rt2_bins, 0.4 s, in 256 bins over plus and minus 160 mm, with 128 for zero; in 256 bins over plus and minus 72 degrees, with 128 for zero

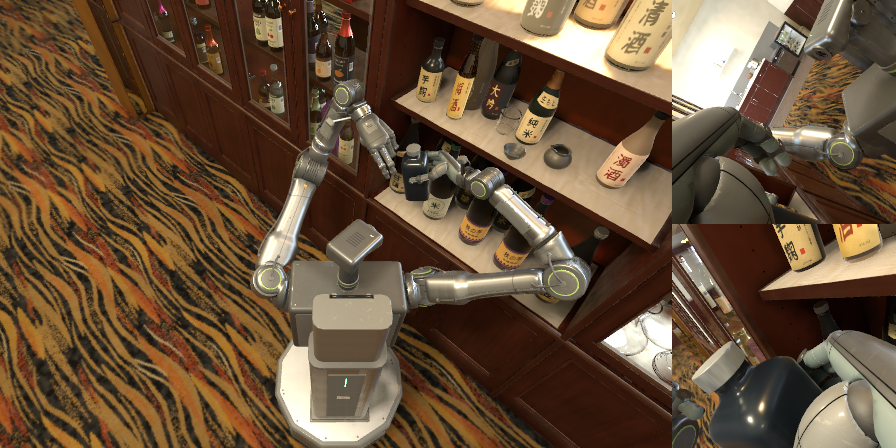R 378 -226 1206, 17 84 -51, 98 -21 -2, 73, tips 18 9 148, 24 100 149, 4 100 150, -15 100 145, -33 100 130. L 366 -115 1236, -9 -43 -90, 92 30 -24, 78, tips 18 -8 148, 28 -103 149, 8 -103 149, -12 -48 79, -26 -47 71. Camera -557 69 2110, 62 -3 -79, -1 -100 3

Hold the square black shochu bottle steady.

0 113 154 79 121 132 137 125 128 128 128 128 128 128 128 128 128 128 128 128 128 128 128 126 123 127 128 126 124 82 128 128 128 128 128 128 128 128 128 128 128 128 128 128 128
